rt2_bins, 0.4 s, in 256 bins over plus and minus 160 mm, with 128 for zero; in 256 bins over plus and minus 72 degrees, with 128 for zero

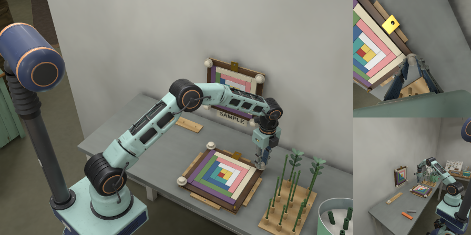R 610 -240 63, 0 0 -100, 97 -23 0, 25. Base. Camera -365 -722 1205, 54 53 -65, 68 -73 -3

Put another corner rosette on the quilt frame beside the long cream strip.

0 128 129 124 128 128 128 222 128 128 128
